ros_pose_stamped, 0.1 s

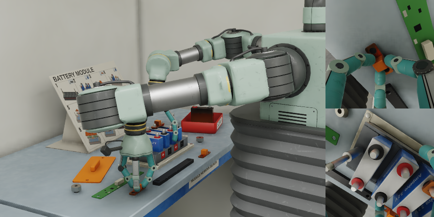R 557 2 940, -4 22 -97, 14 -96 -22, 142, tips 0 -93 141, 63 36 147, -63 36 146. L 419 240 881, -1 0 -100, 99 14 -1, 18, tips 0 17 145, 15 -8 146, -15 -8 146. Base. Camera -409 1163 1392, 60 -76 -23, -79 -62 -2
right_pose: {position: {x: 0.5575, y: 0.0021, z: 0.9400}, orientation: {x: -0.991, y: -0.072, z: 0.010, w: 0.113}}
right_gripper: {position: 0.1421}
right_thumb: {thumb_x: 0.0000, thumb_y: -0.0935, thumb_z: 0.1406}
right_index: {index_x: 0.0629, index_y: 0.0359, index_z: 0.1466}
right_middle: {middle_x: -0.0631, middle_y: 0.0361, middle_z: 0.1465}
left_pose: {position: {x: 0.4189, y: 0.2395, z: 0.8813}, orientation: {x: -0.656, y: -0.755, z: 0.003, w: 0.002}}
left_gripper: {position: 0.0181}
left_thumb: {thumb_x: 0.0000, thumb_y: 0.0166, thumb_z: 0.1455}
left_index: {index_x: 0.0151, index_y: -0.0079, index_z: 0.1459}
left_middle: {middle_x: -0.0154, middle_y: -0.0083, middle_z: 0.1458}
base: {forward: 0.0000, left: 0.0000, turn_left: 0.000}

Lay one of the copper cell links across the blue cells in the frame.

right_pose: {position: {x: 0.5573, y: 0.0019, z: 0.9506}, orientation: {x: -0.991, y: -0.072, z: 0.010, w: 0.113}}
right_thumb: {thumb_x: 0.0000, thumb_y: -0.0936, thumb_z: 0.1405}
right_index: {index_x: 0.0631, index_y: 0.0359, index_z: 0.1471}
right_middle: {middle_x: -0.0640, middle_y: 0.0362, middle_z: 0.1465}
left_pose: {position: {x: 0.4192, y: 0.2398, z: 0.8877}, orientation: {x: -0.656, y: -0.755, z: 0.002, w: 0.002}}
left_gripper: {position: 0.0035}
left_thumb: {thumb_x: 0.0000, thumb_y: 0.0141, thumb_z: 0.1441}
left_index: {index_x: 0.0104, index_y: -0.0058, index_z: 0.1437}
left_middle: {middle_x: -0.0113, middle_y: -0.0071, middle_z: 0.1440}
base: {forward: 0.0001, left: 0.0000, turn_left: 0.000}
